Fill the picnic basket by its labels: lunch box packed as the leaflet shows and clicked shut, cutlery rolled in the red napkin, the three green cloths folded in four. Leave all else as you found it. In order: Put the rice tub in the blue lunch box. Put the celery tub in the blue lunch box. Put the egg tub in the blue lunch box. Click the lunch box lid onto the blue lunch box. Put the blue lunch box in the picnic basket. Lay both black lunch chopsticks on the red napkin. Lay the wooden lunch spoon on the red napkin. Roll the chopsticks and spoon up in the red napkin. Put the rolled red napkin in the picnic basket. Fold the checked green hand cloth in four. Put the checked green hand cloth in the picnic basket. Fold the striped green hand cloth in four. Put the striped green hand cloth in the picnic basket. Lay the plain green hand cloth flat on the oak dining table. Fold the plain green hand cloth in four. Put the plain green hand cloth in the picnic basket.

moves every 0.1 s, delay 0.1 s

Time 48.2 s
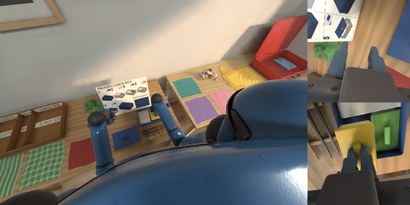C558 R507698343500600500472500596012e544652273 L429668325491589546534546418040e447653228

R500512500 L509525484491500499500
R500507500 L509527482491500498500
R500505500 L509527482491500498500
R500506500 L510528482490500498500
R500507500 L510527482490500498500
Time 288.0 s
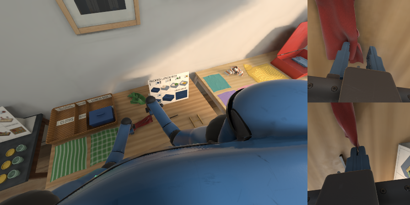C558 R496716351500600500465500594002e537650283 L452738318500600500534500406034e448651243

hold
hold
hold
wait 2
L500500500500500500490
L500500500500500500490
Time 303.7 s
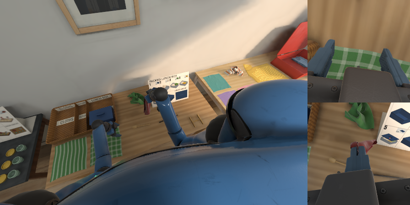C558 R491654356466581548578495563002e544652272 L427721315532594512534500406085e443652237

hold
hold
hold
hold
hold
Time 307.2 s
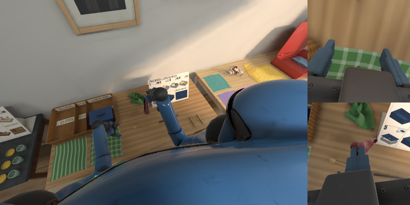C558 R491654356466581548578495563002e544652272 L427721315532594512534500406085e443652237

hold
L508502503499501501495
L516504506499502503500
L520505508499502505500
L522506509498503506495
L525507510498504507500
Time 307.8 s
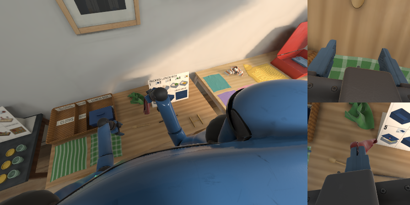C558 R491654356466581548578495563002e544652272 L436723319526596509531500405075e444652239

L527508511498504507495
L528507511499503508500
L529507512499503508495
L528508511498504507500
L527507511498504507495
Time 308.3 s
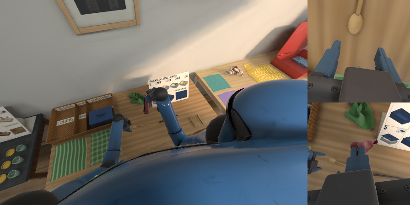C558 R491654356466581548578495563002e544652272 L450727324513599504525501403065e446651243

L525506511498504507500
L523506510498503506495
L519506507499502505500
L515506506499502504495
L511508504
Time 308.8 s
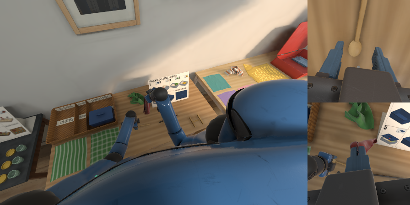C558 R491654356466581548578495563002e544652272 L462731329501600500519500402050e451649253

L508510503500501500495
L505513502
L504514502500500500495
L504514501
L503512501501500500495
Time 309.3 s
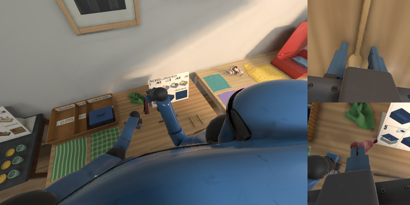C558 R491654356466581548578495563002e544652272 L466738331500600500518500402040e453646259

L502507501
L500502499500500499495
hold
L500500500500500500500
hold
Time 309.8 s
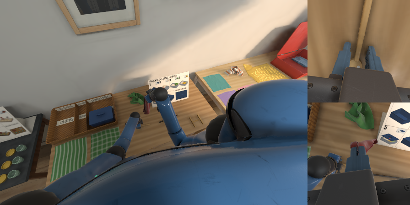C558 R491654356466581548578495563002e544652272 L466741331500600500518500402030e454646261

hold
L500499500500500500495
hold
hold
L500500499500500500495
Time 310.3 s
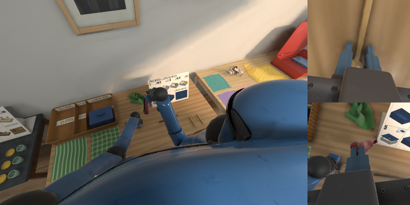C558 R491654356466581548578495563002e544652272 L466741331500600500518500402025e454646261

hold
L500500500500500500495
hold
hold
L500499500500500500495
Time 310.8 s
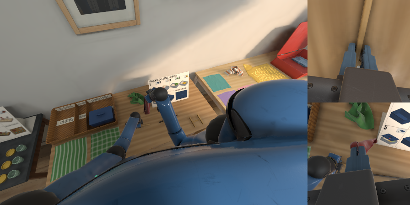C558 R491654356466581548578495563002e544652272 L466741331500600500518500402015e454646261

hold
L500500500500500500497
hold
hold
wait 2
L500495495500499500500
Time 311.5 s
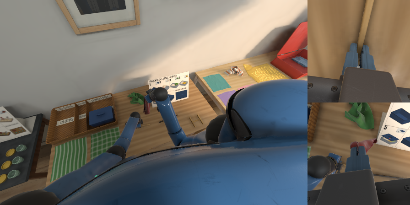C558 R491654356466581548578495563002e544652272 L466741331500600500518500402009e454645261

L500490491500498500500
L501490488500498500500
L501491486500498500500
L501494481500498500500
L502496476500497500500
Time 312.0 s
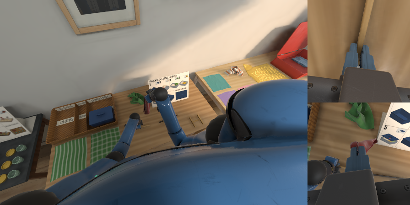C558 R491654356466581548578495563002e544652272 L467736325500600500521500402009e452649250

L503498470500497500500
L503500465500496500500
L502501461500496500500
L503500459500496500500
L503500460500495500500
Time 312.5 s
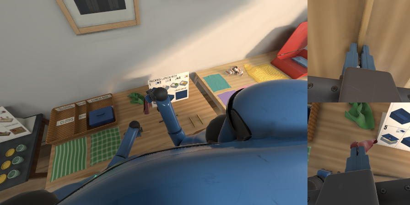C558 R491654356466581548578495563002e544652272 L468736309500600501527501404009e450652235

L503500463499496500500
L502501469499497500500
L502502476500497500500
L501504482
L501505488
